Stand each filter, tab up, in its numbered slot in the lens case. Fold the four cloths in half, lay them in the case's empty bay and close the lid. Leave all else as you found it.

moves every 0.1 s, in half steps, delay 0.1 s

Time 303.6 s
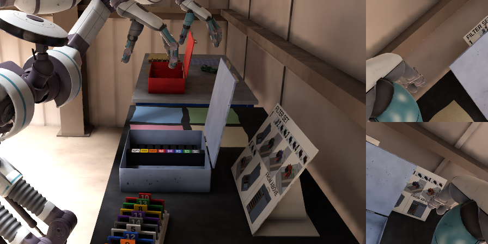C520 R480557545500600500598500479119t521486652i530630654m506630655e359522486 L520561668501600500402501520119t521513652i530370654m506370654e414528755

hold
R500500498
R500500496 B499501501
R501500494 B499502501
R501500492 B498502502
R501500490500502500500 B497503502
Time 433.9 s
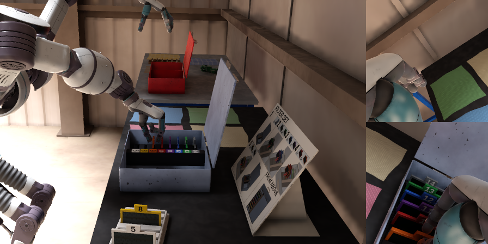C520 R479650622506600503599494487003t522541653i524575655m509555587e385550538 L470561762501600500400501496119t521513652i530370654m506370654e346527821

R500498500
R500490500m500500503
R498480500m500500503
R498474500
R498470500m500500502
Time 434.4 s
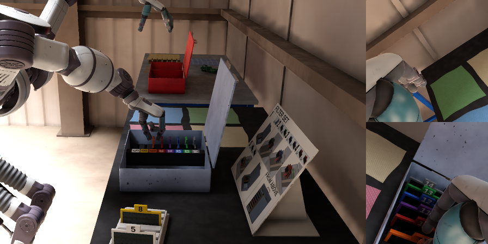C520 R479647622506600503599494487003t522541653i524575655m509554591e384549538 L470562762501600500400501496119t521513652i530370654m506370654e346527821

R498464498
R498456496
R497448488
R497444475t500499500i500501499
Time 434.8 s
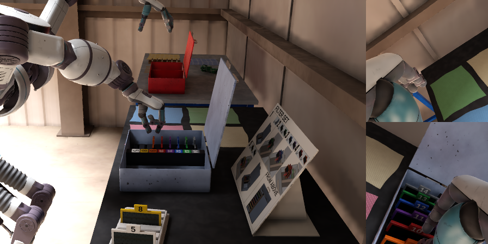C520 R478637621506600503599494487003t522541653i524575655m509554592e379546537 L470562762501600500400501496119t521513652i530370654m506370654e346527821

R496456463500508500500t500497500i500503499
R500474454500518502500i500503500e474504483
R501488440500526502500
R503494428500532502500
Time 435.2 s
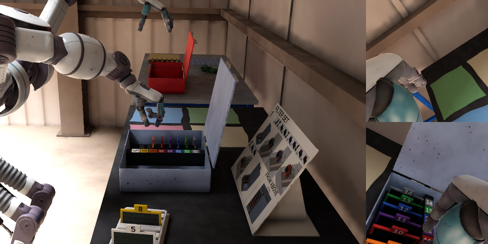C520 R478631611506600503597495476007t522539653i524577655m509554592e372546533 L470561762501600500400501496119t521513652i530370654m506370654e346528821

R502496418498534500500
R501498411498534500500
R499498407498534502500
R501498407498532502500e475520477
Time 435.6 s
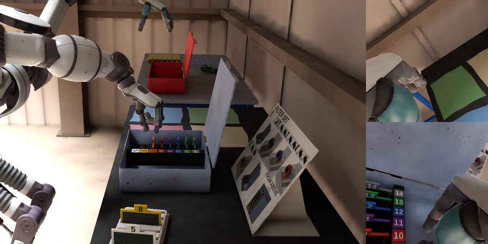C520 R477630593506600501588495453007t522539653i524577655m509554592e366549529 L470561762501600500400501496119t521513652i530370654m506370654e346528821

R503496408498532502500
R501498407498534502500
R501498407498534500500
R501498407498534500500
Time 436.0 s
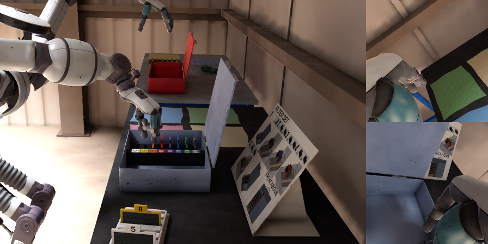C520 R477629574505600500575496434007t522539653i524577655m509554592e361553525 L470562762501600500400501496119t521513652i530370654m506370654e346527821

R501498407498534502500
R503496408498534502500e491512491
R503498408498534502500
R503498406498534502500
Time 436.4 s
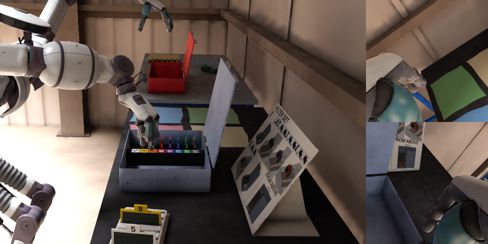C520 R477629554504600499557497418007t522539653i524577655m509554592e358557522 L470561762501600500400501496119t521513652i530370654m506370654e346527821

R501496405498532502500
R501496407498532502500
R501496407498534500500e502506498
R503498406496534500500e506508499
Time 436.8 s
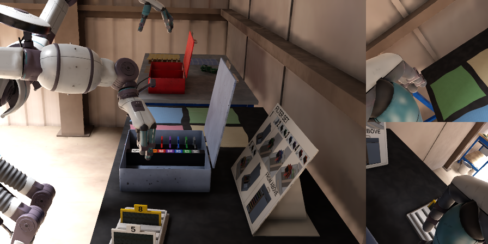C520 R477628535503600498536497407007t522539653i524577655m509554592e357558521 L470561762501600500400501496119t521513652i530370654m506370654e346527821

R503498406498534502500
R501498405498532502500
R501496407498532502500
R501498411498532502500
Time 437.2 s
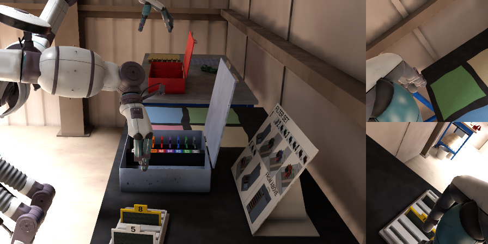C520 R476628516502600498514498401007t522539653i524577655m509554592e359559521 L470561762501600500400501496119t521513652i530370654m506370654e346527821

R503498426496532500500
R501502440496532500500
R502508452498526502500
R501514460498520502500e524508505
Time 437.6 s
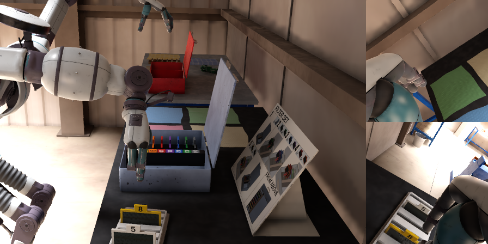C520 R476628502500600497492497400007t522539653i524577655m509554592e364557524 L470561762501600500400501496119t521513652i530370654m506370654e346527821

R500524468498514500500e516512500
R499534472498510500500e514512500
R500540480500510500500
R499544490500510500500
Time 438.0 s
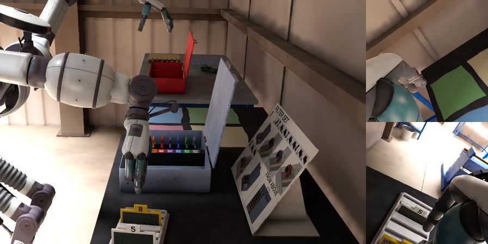C520 R476633497500600496484496401007t522539653i524577655m509554592e366559524 L470561762501600501400501496119t521513652i530370654m506370654e346527821

R500540496500510500500
R500532498500508500500
R502518500
R500508500
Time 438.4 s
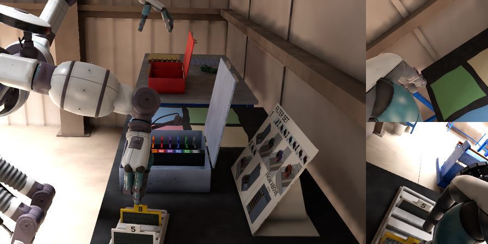C520 R476641496500600497477497403007t522539653i524577655m509554592e370561524 L470562762501600500400501496119t521513652i530370654m506370654e346527821

hold
hold
hold
hold
R500504500
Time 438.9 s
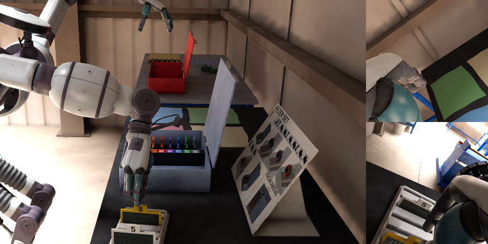C520 R476642496500600497477497403007t522539653i524577655m509554592e370561524 L470561762501600500400501496119t521513652i530370654m506370654e346527821

R500508500
R500510500
R502510500
R502510500498500500500
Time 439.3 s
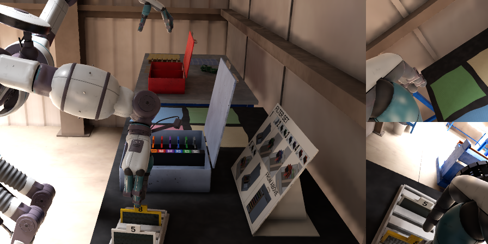C520 R476643496500600497478497403007t522539653i524577655m509554592e370562524 L470561762501600500400501496119t521513652i530370654m506370654e346527821

R500510502
R500512502
R500510500
R500510498
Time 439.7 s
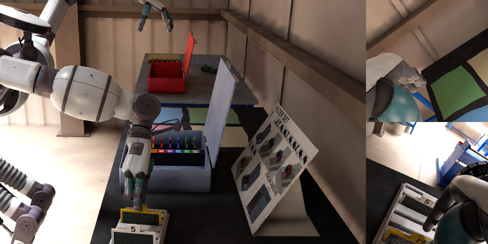C520 R476645496500600496478496403007t522539653i524577655m509554592e371562524 L470561762501600500400501496119t521513652i530370654m506370654e346527821

R500510498
R500510500
R502510500
hold
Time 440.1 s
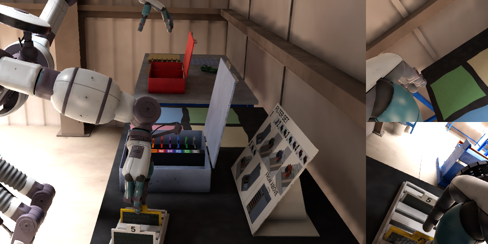C520 R476648496500600496478496403007t522539653i524577655m509554592e371563524 L470561762501600500400501496119t521513652i530370654m506370654e346527821

R500502500
hold
R500500500500502502500
R500500500
R500500500500500500500
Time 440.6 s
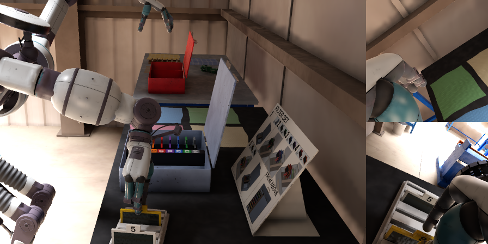C520 R476648496499600496477496403007t522539653i524577655m509554592e372563525 L470561762501600500400501496119t521513652i530370654m506370654e346527821

hold
Rt500501500i500498500
R500500500t499505500i500495500
Ri500495500
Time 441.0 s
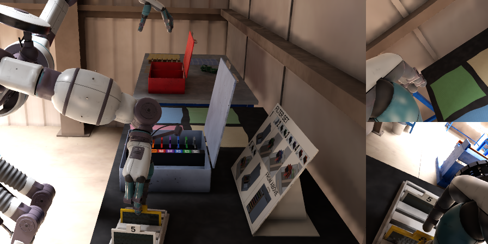C520 R476648496499600496477496403007t522539653i524577655m509554592e372563525 L470561762501600500400501496119t521513652i530370654m506370654e346527821

Rt500505500i501494500
Rt501504500i501494500
Rt500504500i501494500
Rt500504500i501495500
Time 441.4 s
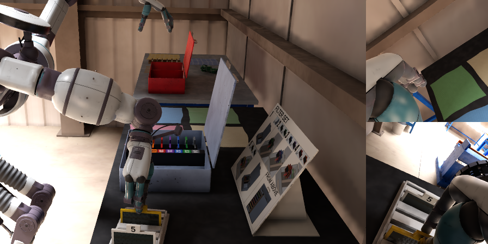C520 R477648496499600496477496403000t522545653i525569655m509554592e372563525 L470561762501600500400501496119t521513652i530370654m506370654e346527821

Rt500503499i500496498
Rt501509497i502490496m500500497
Rt502516494i503484493m500499496
Rt502517494i503483493m500500496
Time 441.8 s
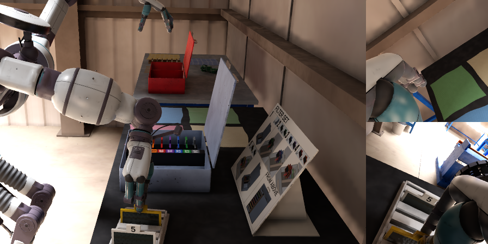C520 R476648496499600496477496403000t522546653i525567655m509554591e372563525 L470561762501600500400501496119t521513652i530370654m506370654e346527821

Ri503482493m500500496
Rm500500496
Rm500500496
Rm500500496
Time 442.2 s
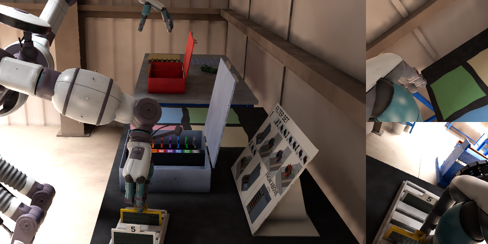C520 R476648496499600496477496403000t522547653i527567655m509554585e372563525 L470561762501600500400501496119t521513652i530370654m506370654e346527821

hold
R500492500i501483493m500500496
R500484500
R500478500
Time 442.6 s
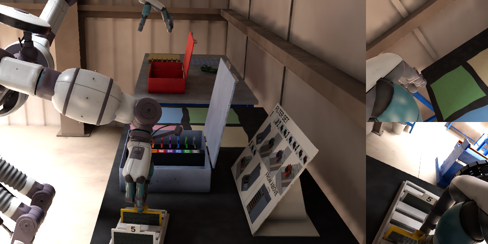C520 R476648496499600496477495403000t522547653i527567655m509554582e372562525 L470561762501600500400501496119t521513652i530370654m506370654e346527821

R500478500m500502498
R500478500e494500497
R500478500
R500476500
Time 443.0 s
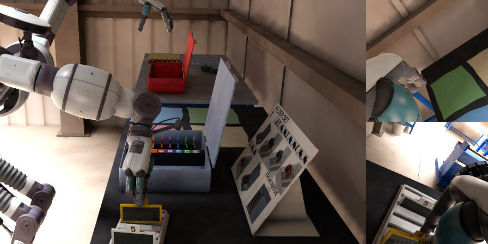C520 R476643496499600496477496403000t521547653i526567655m509556578e370561525 L470561762501600500400501496119t521513652i530370654m506370654e346527821

R502470500
R500458500
R500446500
R500438502t504516494
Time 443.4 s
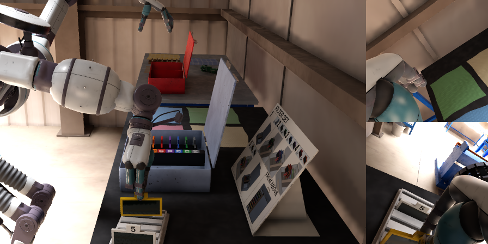C520 R477635496499600496477496403000t521547653i526567655m509556578e369558525 L470562762501600500400501496119t521513652i530370654m506370654e346527821

R500434504
R498438514498498500500
R499448526498496500500e491484505
R497468540500486502500
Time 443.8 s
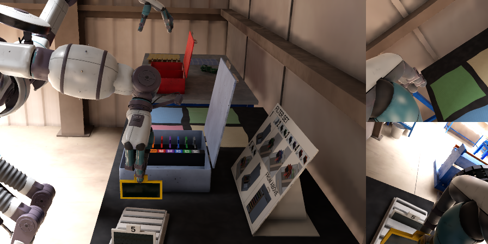C520 R476622498500600495478495403000t522547653i526567655m509556578e367554527 L470561762501600500400501496119t521513652i530370654m506370654e346527821

R496486548500474502500
R497496558500468500500
R494500568500468498500
R495500574500468498500
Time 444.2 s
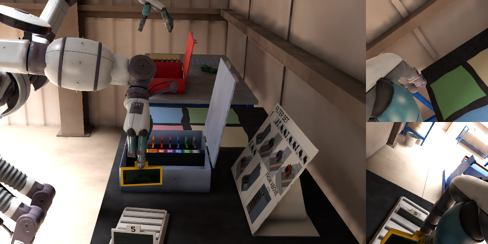C520 R476619508500600495496495400000t522547653i526567655m509556578e362553525 L470561762501600500400501496119t521513652i530370654m506370654e346528821

R495502576502468500500e477508487
R495502576502468500500e481510488
R495502574502468500500e481508490
R495502574500470500500e483506492
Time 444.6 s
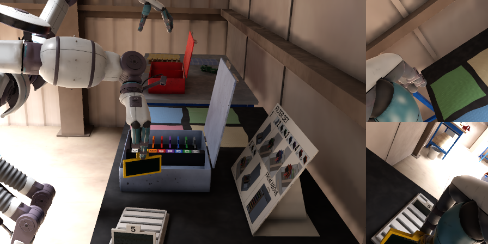C520 R475620524502600495519494402000t522547652i526567655m509556578e357554523 L470561762501600500400501496119t521513652i530370654m506370654e346527821

R495502574500468500500
R495502576502468498500
R493500574502468498500
R493502574502468500500
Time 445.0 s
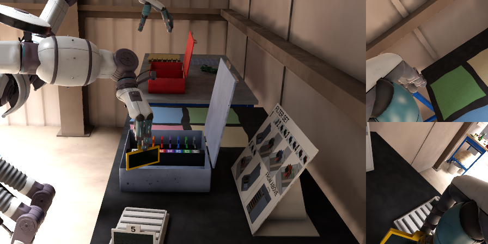C520 R475620540504600495541494409000t522547652i526567655m509556578e355555522 L470561762501600500400501496119t521513652i530370654m506370654e346527821

R495500574502468500500
R495500574500468500500
R495500574500468498500
R495502574502468498500e500506498
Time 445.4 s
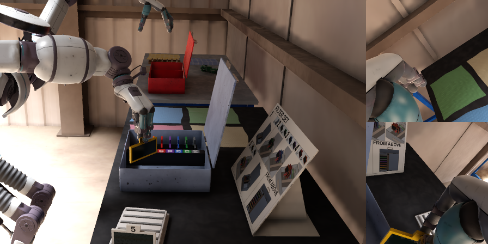C520 R474620555505600495561493421000t522547652i526567655m509556578e354555522 L470561762501600500400501496119t521513652i530370654m506370654e346527821

R495502574502468500500e502506498
R495502574502468500500e506502501
R495502574502468500500e506498503
R495500574502470500500e506496503
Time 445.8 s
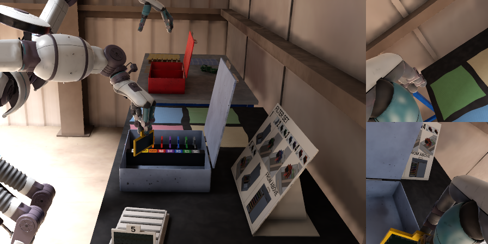C520 R473621569506600496575493435000t522547652i526567655m509556578e355555522 L470561762501600501400501496119t521513652i530370654m506370654e346527821

R493502572502468500500
R496502568502468498500t505516495
R496502562502468498500
R497502554500470500500
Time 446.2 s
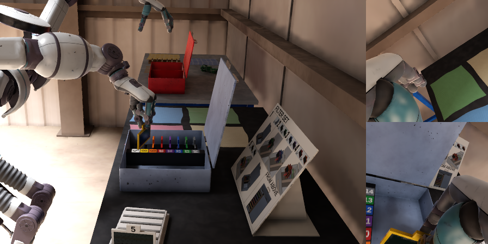C520 R472621586507600498589493456000t522547653i526567655m509556578e357553523 L470561762501600500400501496119t521513652i530370654m506370654e346527821

R498500550500472500500
R497502554502480498500
R496504562502488500500
R496504568502490500500
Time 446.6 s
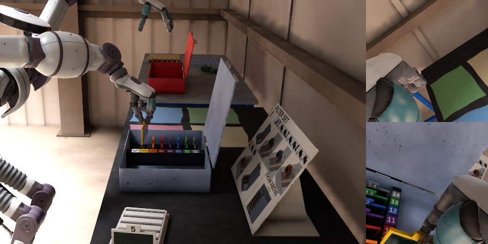C520 R472622597508600499596492472000t522547653i526567655m509556578e360550526 L470561762501600501400501496119t521513652i530370654m506370654e346527821

R496504570502488500500
R494506566502488500500
R496506564502488500500
R495510556500488500500e530486522
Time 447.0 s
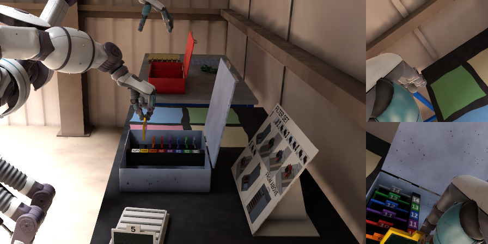C520 R471623612507600500598493480000t522547653i526567655m509556578e367543533 L470562762501600501400501496119t521513652i530370654m506370654e346527821

R496514546500488500500
R498520532
R500524520
R499528512
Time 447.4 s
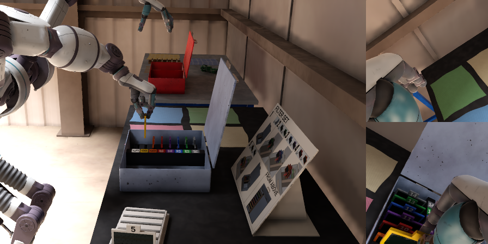C520 R471625620507600500599493486000t522547653i526567655m509556578e371542535 L470561762501600501400501496119t521513652i530370654m506370654e346527821

R499530508502498498500
R500532504
R500532500
R500532498
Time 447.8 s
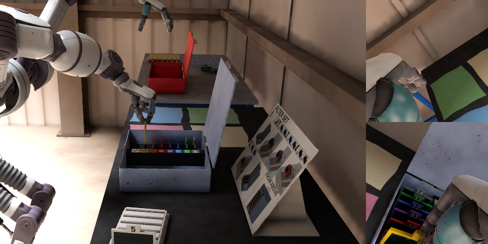C520 R471633622508600501599492487000t522547653i526567655m509556578e375544536 L470561762501600500400501496119t521513652i530370654m506370654e346527821

R500532500
R500530500
R500526500
R498516500
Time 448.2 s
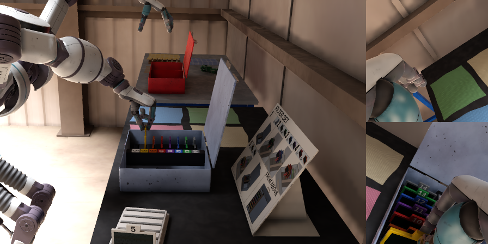C520 R471638622508600500599492487000t522547653i526567655m509556578e377545536 L470561762501600500400501496119t521513652i530370654m506370654e346527821

hold
hold
hold
R500502500500502500500
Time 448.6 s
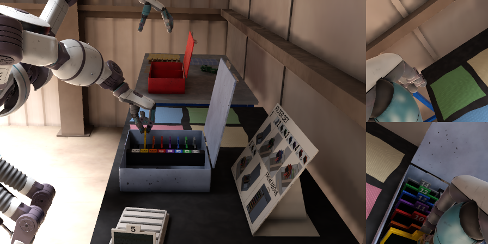C520 R471640622508600501599492487000t522547653i526567655m509556578e377546536 L470561762501600500400501496119t521513652i530370654m506370654e346527821

R502506500500504500500
R502508500500506500500
R500510498500506500500
R498510498498504500500
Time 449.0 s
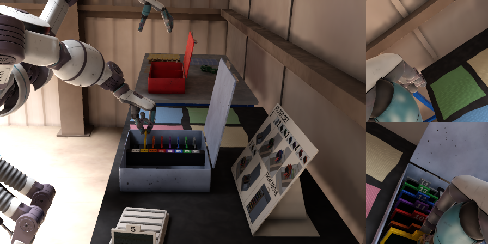C520 R471642622508600500598492483000t522547653i526567655m509556578e379546537 L470562762501600500400501496119t521513652i530370654m506370654e346527821

R500512498
R500510500500502500500
R500512500t505517494
R500510500
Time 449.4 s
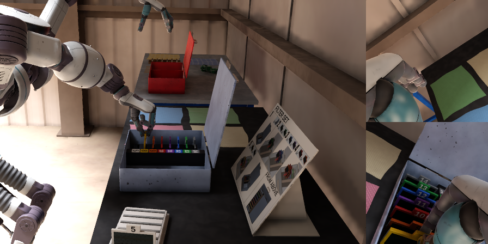C520 R471644621508600500598492482000t522547653i526567655m509556578e380546538 L470561762501600500400501496119t521513652i530370654m506370654e346527821

R500510500
R500510500
R500512500
R500510500
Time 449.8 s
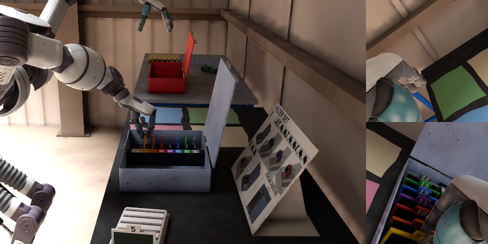C520 R471647621508600500598492482000t522547653i526567655m509556578e381547538 L470561762501600500400501496119t521513652i530370654m506370654e346527821

R500510500
R498510500
R498512500
R500512500
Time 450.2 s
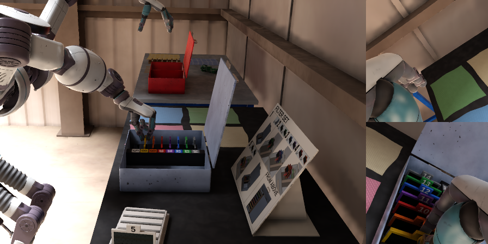C520 R471649621508600500598492482000t522547653i526567655m509556578e382548538 L470561762501600500400501496119t521513652i530370654m506370654e346527821

R500510500
R500500500
hold
hold
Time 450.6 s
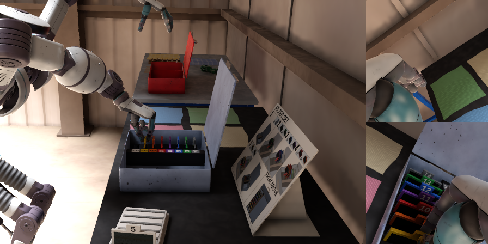C520 R471650621508600500598492482000t523547653i526567655m509556578e383548538 L470561762501600500400501496119t521513652i530370654m506370654e346527821

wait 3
Rt505514496i501486495
Rt502506498i500494498
Rt500499500i501500500
Ri501500500
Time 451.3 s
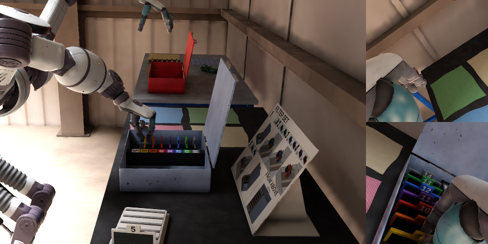C520 R471650621508600500598492482000t522545653i526569655m509556578e383548538 L470561762501600500400501496119t521513652i530370654m506370654e346527821

Ri500501500
Rt501500500
Rt501498500i500502500
Rt501496499i500504499
hold
Rt499498500i499504500m500499504
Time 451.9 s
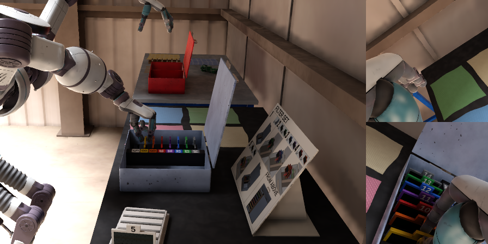C520 R471650621508600500598492482002t523542652i526572654m509556578e383548538 L470561762501600500400501496119t521513652i530370654m506370654e346527821

Rt499500501m500499507
Ri499501500m500500507
Ri499500500m500500508
Rt499500500m500500507
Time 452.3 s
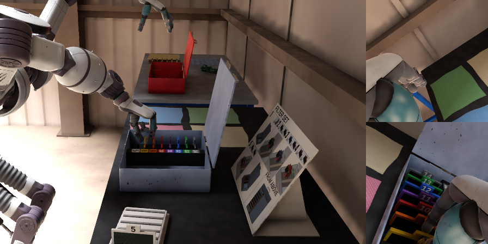C520 R471650621508600500598492482002t522542653i525574655m509555587e383548538 L470561762501600500400501496119t521513652i530370654m506370654e346527821

Rm500499506
hold
R500492500
R498482500
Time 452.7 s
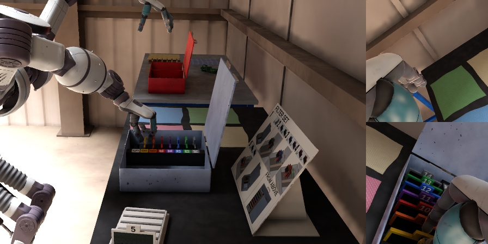C520 R471650621508600500598492482002t521542653i524574655m509554593e383548538 L470561762501600500400501496119t521513652i530370654m506370654e346527821

R498474500
R496472502
R498466500
R498458500
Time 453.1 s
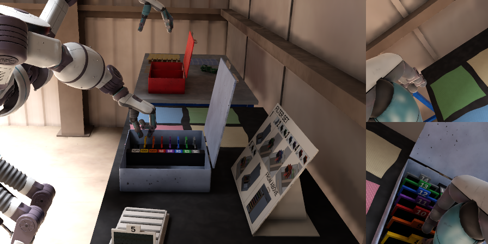C520 R470644622508600500598492482002t521542653i524574655m509554593e380546538 L470561762501600500400501496119t521513652i530370654m506370654e346527821

R497448492
R496442479t500499500i499501500
R496452463500508500500i499502500
R500470450500516500500t500499500
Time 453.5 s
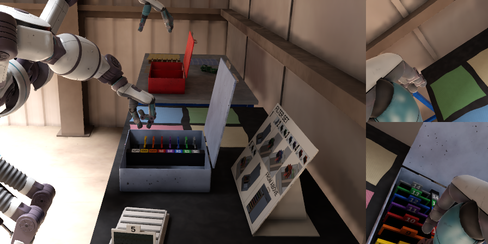C520 R470633619508600500598492481003t521541653i524575655m509554593e374543536 L470562762501600500400501496119t521513652i530370654m506370654e346528821

R504488434500522500500t500499500i500501500e471518474
R506496420500526500500e469526470
R507498410500528500500e467528470
R505496406500528502500e467528472
